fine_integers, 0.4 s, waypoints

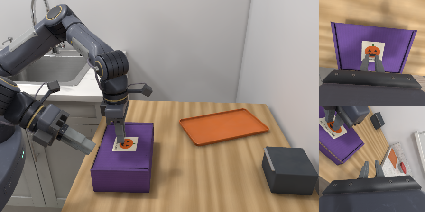R 426 -193 187, 80 -23 -55, 36 -56 75, 18. L 505 -43 106, 5 -1 -100, -19 -98 0, 17. Base. Camera 504 -752 596, 14 86 -48, 99 -16 0
42553,-19317,18668,21306,9509,9624,1830,50469,-4277,10630,31206,-2963,747,1669,0,0,0

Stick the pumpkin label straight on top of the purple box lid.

42448,-19269,18783,21301,9509,9622,8063,49128,576,14595,30302,-4062,4386,7837,-6,-1,0
